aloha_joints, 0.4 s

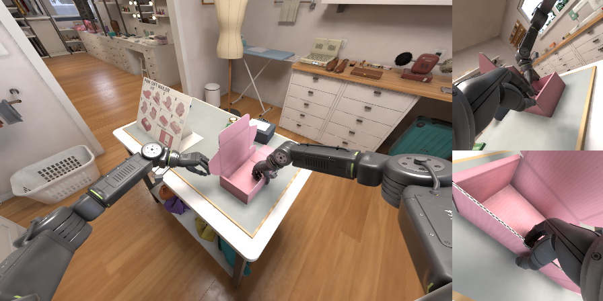R joints 81 37 -108 80 89 -41 -5, 570 -152 827, -13 -15 -98, 65 73 -20, 33, tips 13 15 104, 18 60 104, 3 61 105, -10 57 102, -23 59 91. L joints 47 36 -52 76 125 -61 -77, 537 76 917, -1 -58 -82, -7 81 -57, 4, tips 13 -31 105, 17 -48 105, 3 -47 106, -11 -48 102, -23 -50 92. Torso joints 727. Base. Head 0 43. Camera 136 1 1403, 74 0 -68, 0 -100 0
[0.822, 0.629, -0.901, 1.322, 2.180, -1.072, -1.342, 0.05, 0.013, -0.031, 0.105, 0.017, -0.048, 0.105, 0.003, -0.047, 0.106, -0.011, -0.048, 0.102, -0.023, -0.050, 0.092, 1.420, 0.643, -1.878, 1.393, 1.550, -0.714, -0.083, 0.41, 0.013, 0.015, 0.104, 0.018, 0.060, 0.104, 0.003, 0.061, 0.105, -0.010, 0.057, 0.102, -0.023, 0.059, 0.091, 0.727, 0.000, 0.000, 0.000, 0.000, 0.743]

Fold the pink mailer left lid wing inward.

[0.823, 0.625, -0.902, 1.321, 2.176, -1.068, -1.340, 0.05, 0.013, -0.031, 0.105, 0.018, -0.048, 0.105, 0.003, -0.047, 0.105, -0.011, -0.049, 0.102, -0.023, -0.050, 0.092, 1.414, 0.637, -1.881, 1.384, 1.553, -0.718, -0.087, 0.42, 0.013, 0.016, 0.104, 0.017, 0.062, 0.106, 0.003, 0.062, 0.105, -0.010, 0.057, 0.102, -0.023, 0.059, 0.091, 0.726, 0.000, 0.000, 0.000, 0.000, 0.743]
